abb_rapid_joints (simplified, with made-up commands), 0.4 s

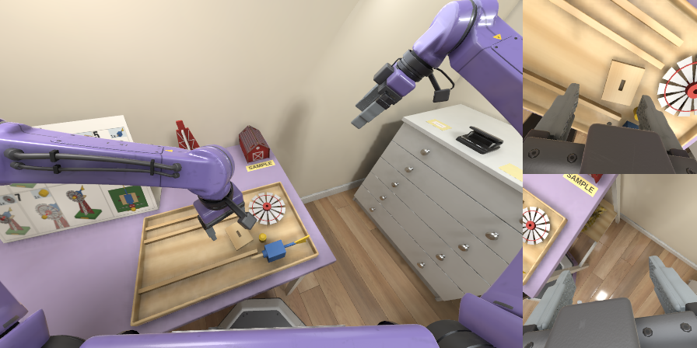R joints 127 53 75 75 88 110 107, 571 -291 267, 20 39 -90, 89 -46 0, 94. L joints 143 33 58 129 -31 -80 135, 337 82 89, 0 0 -100, 60 -80 0, 74. Torso joints 581. Base. Camera 128 -3 515, 67 -2 -74, -3 -100 0
T_ROB_R: MoveAbsJ [127.1,53.0,75.2,74.7,88.3,110.2,106.9], v10, fine, tool0;
T_ROB_R: g_MoveTo 93.7;
T_ROB_L: MoveAbsJ [142.7,33.0,57.9,129.2,-30.9,-79.6,135.1], v10, fine, tool0;
T_ROB_L: g_MoveTo 74.2;
Set_torso [581.2];
Set_base [0.0,0.0,0.0];

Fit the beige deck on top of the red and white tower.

T_ROB_R: MoveAbsJ [127.1,52.8,75.3,74.8,88.3,110.1,107.2], v150, fine, tool0;
T_ROB_L: MoveAbsJ [142.7,33.3,57.8,129.3,-31.1,-79.6,135.0], v80, fine, tool0;
Set_base [0.2,0.0,-4.4];
